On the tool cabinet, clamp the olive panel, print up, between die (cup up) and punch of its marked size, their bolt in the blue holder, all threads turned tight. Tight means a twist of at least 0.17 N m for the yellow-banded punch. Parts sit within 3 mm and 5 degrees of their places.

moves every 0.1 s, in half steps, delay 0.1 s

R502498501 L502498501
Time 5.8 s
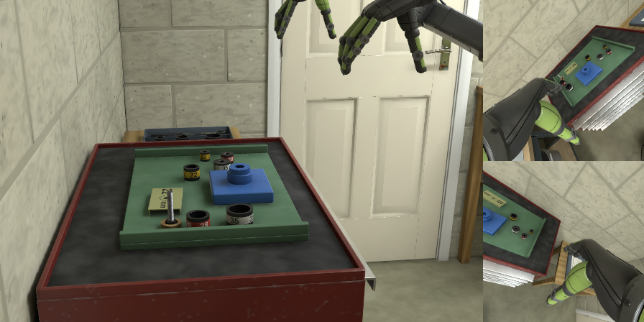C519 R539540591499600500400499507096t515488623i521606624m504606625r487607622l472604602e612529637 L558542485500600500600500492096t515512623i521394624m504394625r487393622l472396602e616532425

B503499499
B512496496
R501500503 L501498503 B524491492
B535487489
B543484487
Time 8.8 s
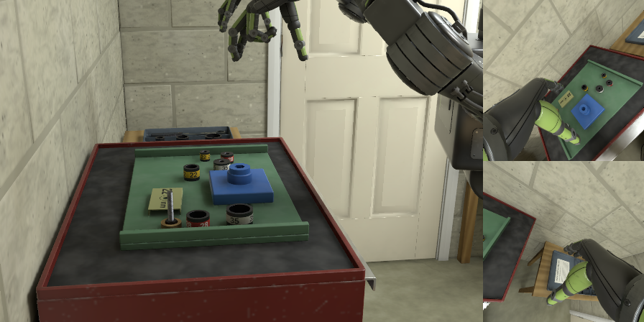C519 R505540623499600500401499517096t515488623i521606624m504606625r487607622l472604602e582529662 L514542516500600500599500483096t515512623i524395624m506394625r490460569l478462566e566532451

Lt500499500i500501500m500501500r500500497l501499493
L496504495500502500500t500488501i500515501m500512500
L488512485500506500500
L470528469500510500500t500485501i500513500m500512500
L449544450501518498500t500487500i500511500m500512500
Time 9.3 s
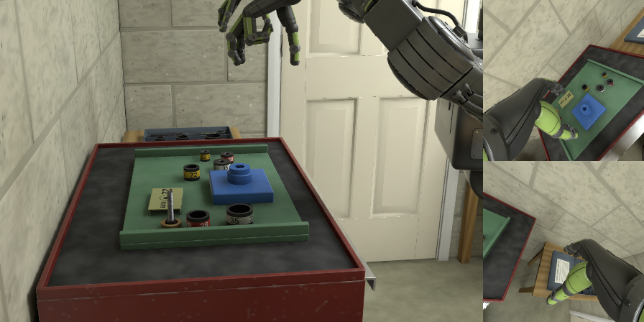C519 R505540624499600500401499517096t515488623i521606624m504606625r487607622l472604602e582529662 L512544513500600500598500480080t515502624i524408625m506404625r490460566l479461559e566533450

L435556435503522499500t500486500i500512500m500512500
L429560429502524501500t500487500i500512500m500512500
L428562428501526503500t500488500i500512500m500512500
L429562429499526502500t500490500i500512500m500512500
L429562429499524502500t500491500i500510500m500512500e493526500
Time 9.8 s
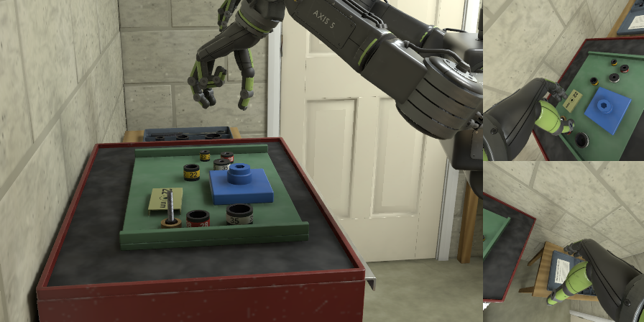C519 R505540623499600500401499517096t515488623i521606624m504606625r487607622l472604602e582529662 L491562493501600500590499457040t515481624i524428625m506424625r490460566l479461559e568547443

L429562429501526503500t500491500i500505500m500505500e488520507
L433564434501526503500t500498500i500503500m500505500
L439564440499524502500t500497500m500504500
L453554455499518502500t500497499i500503499m500503499
L474540473499512502500t501488497i499507498m500506498r500499498l500500498
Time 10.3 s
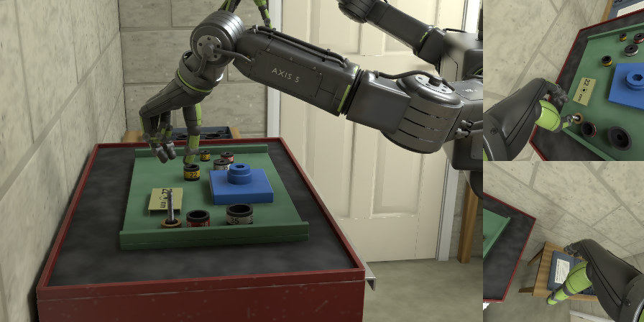C519 R505540623499600500401499517096t515488623i521606624m504606625r487607622l472604602e582529662 L475579476501600500580499440026t515475624i524434625m506433625r490460566l479461559e564551447

L491520489499506502500t500496499i500502499m500502499r501500500l500501500
L499504497t501492498i499503499m500504499r500500498l500500498
Lt499505501i500496501m501498501r500500502l500500501
L503496502t499505501
Lt499506502r500500502
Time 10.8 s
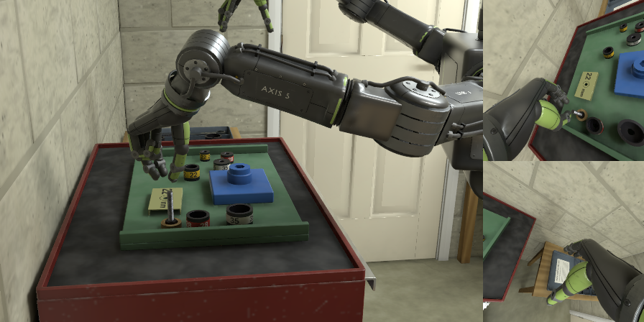C519 R505540623499600500401499517096t515488623i521606624m504606625r487607622l472604602e582529662 L472583474500600500577500436016t515468623i523437624m506436624r490460565l478461558e561553449

hold
hold
L505494503
hold
L505494503
hold
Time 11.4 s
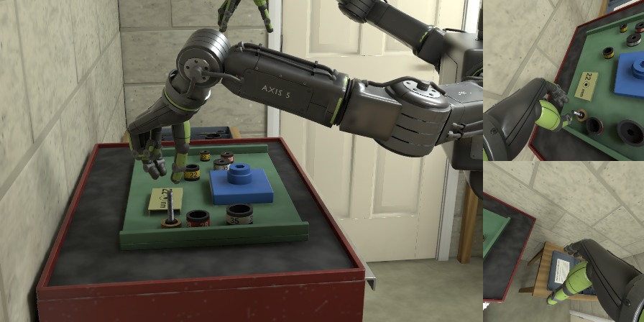C519 R505540623499600500401499517096t515488623i521606624m504606625r487607622l472604602e582529662 L472583474500600500577500437023t515472624i523434625m507434625r490460566l478461559e561553449

hold
L504508501t500494500i500503500m500504500
L506520499
L506532499i500504500m500505500
L506536499t500495500i500504500m500505500
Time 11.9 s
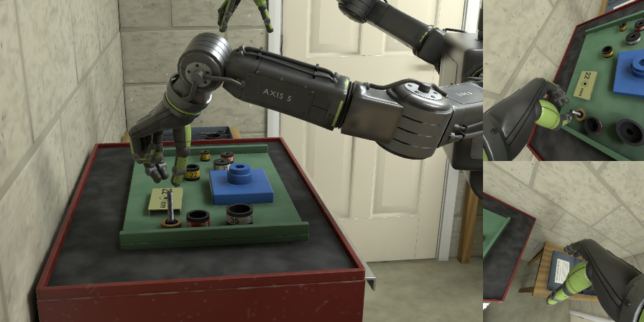C519 R505540623499600500401499517096t515488623i521606624m504606625r487607622l472604602e582529662 L473585474500600500577500436017t515469625i523436625m507437625r490460566l478461559e562554448

L504530501t500496500m500505500
L502518501t500495500i500504500m500505500
L503508502t500495500i500504500m500505500
L503500502t500495500i500504500m500505500
Lt500498500i500504500m500505500
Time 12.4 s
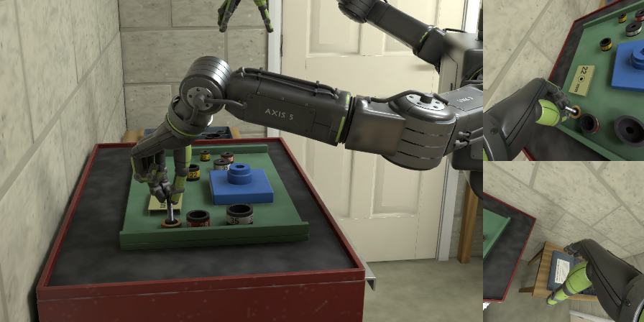C519 R505540623499600500401499517096t515488623i521606624m504606625r487607622l472604602e582529662 L473593473500600500577500436003t515462625i523442625m507445625r490460566l478461559e563558447

Lt501496498i500501499m499501499
Lt501492497i499502499m499502499r500500498l501500498
Lt501490496i499503498m499501498r500500497
Li499505499m500502499l501499497
Lt501496499i499504499m500500499r500500497
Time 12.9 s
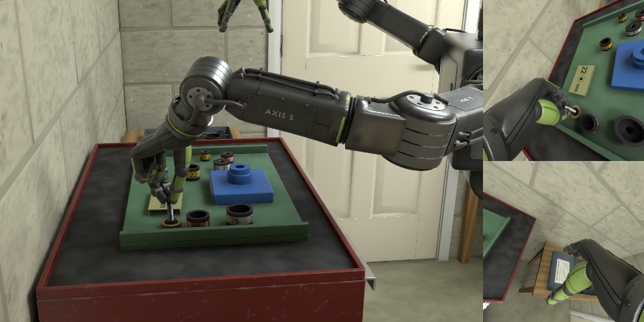C519 R505540623499600500401499517096t515488623i521606624m504606625r487607622l472604602e582529662 L473593473500600500577500436000t515459624i523442625m506447625r490460565l479461558e563558447

L503494502i499505498r500500497l500500498
L503482502r500500497l500500498
L507466507m500500501r500500497l500500498
L520450528
L536440550e517476489
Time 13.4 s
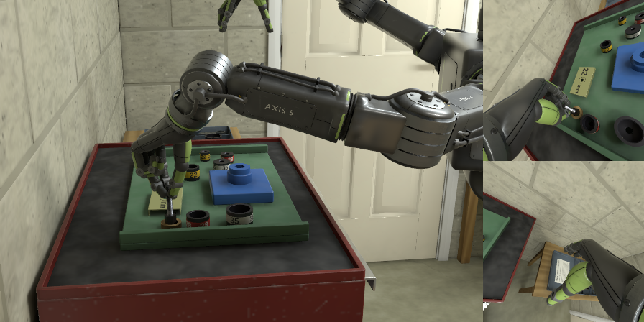C519 R505540623499600500401499517096t515488623i521606624m504606625r487607622l472604602e582529662 L473589474500600500577500437000t515460624i524442625m506447624r490460561l479460555e563556447

L551450572i499504499r500499499l500499499
L559468585t501494498i499505499
L564480592r500499499l500499499
L563484590500500500500t501493498i499506498m500501499r500499498l500500499
L560486587l500500498
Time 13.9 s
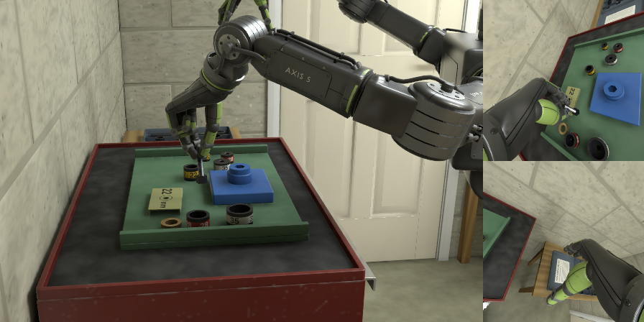C519 R505540623499600500401499517096t515488623i521606624m504606625r487607622l472604602e582529662 L486579493500600500577500436000t514459624i524442625m506448625r490459559l478459553e567553443

L556484582e497484505
L543486562i499506498r499499498l500499499e492486509
L526488536e493492507
L513494516t502494498
Lt502496499i499505499m500499501r500500501l501500501
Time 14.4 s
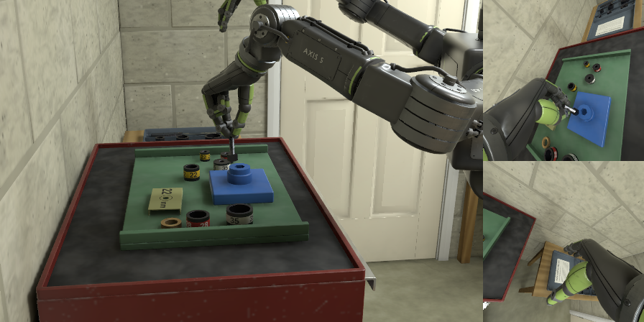C519 R505540623499600500401499517096t515488623i521606624m504606625r487607622l472604602e582529662 L499576512500600500577500436000t514459624i524443625m506448624r490458556l478458551e567550444

Ll501501501
Li499505498
Lr500500501l500501501
L503496502
L505498503500494500500
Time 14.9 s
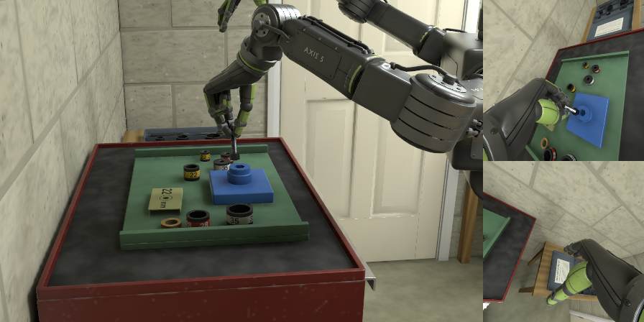C519 R505540623499600500401499517096t515488623i521606624m504606625r487607622l472604602e582529662 L499576512500600500577500436000t514459624i524443625m506447625r490458557l478459552e567550444

L508502503502484504500
L511506502504478505500
L511506502502478504500
L511504502502476504500
L511504502504476505500
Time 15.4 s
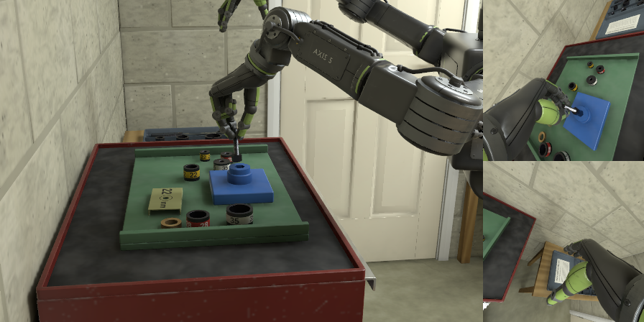C519 R505540623499600500401499517096t515488623i521606624m504606625r487607622l472604602e582529662 L500577512497600502585503448000t514459624i524443625m506447625r490458558l478459553e569551442

L509506504504476505500
L509508504502480504500m500501500
L506508502
L503508499
L503508499
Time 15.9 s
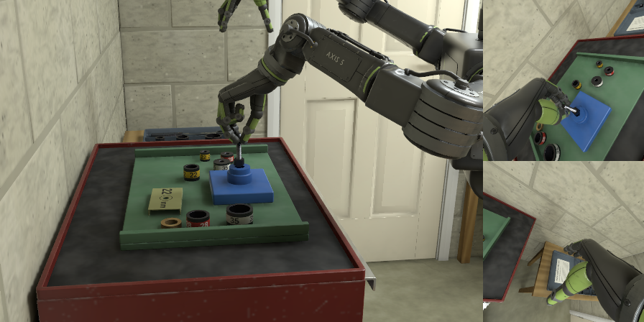C519 R505540623499600500401499517096t515488623i521606624m504606625r487607622l472604602e582529662 L502580513493600504593508464000t514459624i524443625m506447625r490458558l478459553e570552441

L503510502
L502496501t503494498m500501499
hold
Lr500500499
Ll501499499
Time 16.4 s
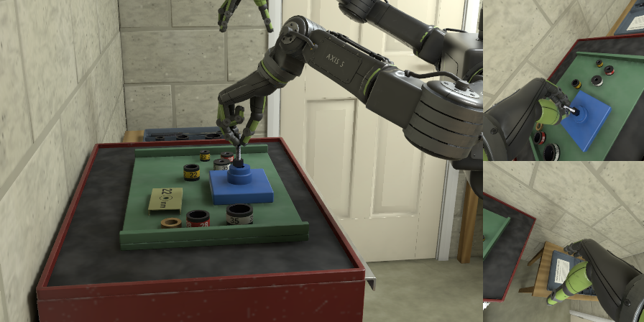C519 R505540623499600500401499517096t515488623i521606624m504606625r487607622l472604602e582529662 L502580513493600504593508464000t515459624i524443625m506448625r490458558l478459553e570552441

hold
hold
L502488501t501496499
L501482503r500500501l500501501
L496476502
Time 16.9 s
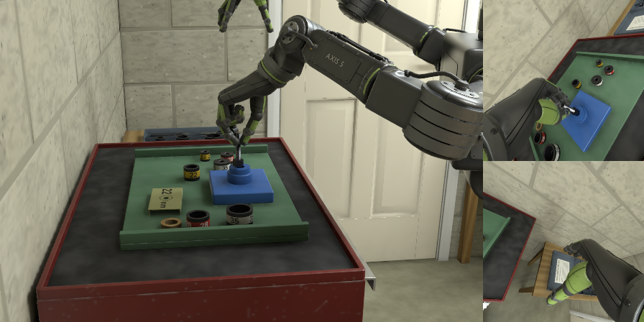C519 R505540623499600500401499517096t515488623i521606624m504606625r487607622l472604602e582529662 L502580513493600504593508464000t515459624i524443625m506448625r490458557l479458552e570552441

L494476498
L491484496
L489494498
L494498498
hold
